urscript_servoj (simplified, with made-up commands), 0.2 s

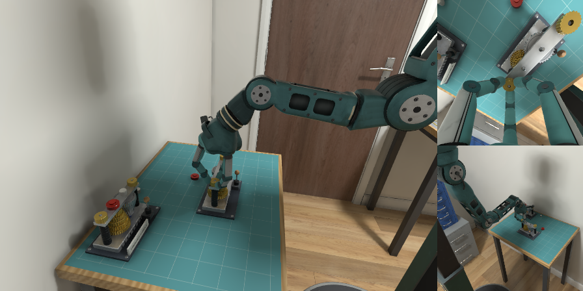R joints 0 12 85 7 -53 170, 535 10 103, 8 0 -100, -99 -14 -8, 17, tips 0 -19 152, 14 8 151, -14 8 151. Torso joints 824. Base. Camera 439 497 461, 16 -87 -47, -98 -20 3
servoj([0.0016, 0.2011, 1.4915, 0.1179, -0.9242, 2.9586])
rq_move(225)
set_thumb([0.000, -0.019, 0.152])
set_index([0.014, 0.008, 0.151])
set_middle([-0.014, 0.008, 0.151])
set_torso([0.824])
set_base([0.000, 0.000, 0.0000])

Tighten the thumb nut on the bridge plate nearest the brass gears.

servoj([-0.0011, 0.2001, 1.4978, 0.1146, -0.9226, 2.9617])
rq_move(251)
set_thumb([0.000, -0.007, 0.147])
set_index([0.004, 0.000, 0.145])
set_middle([-0.003, 0.000, 0.145])
set_base([0.000, 0.000, 0.0001])
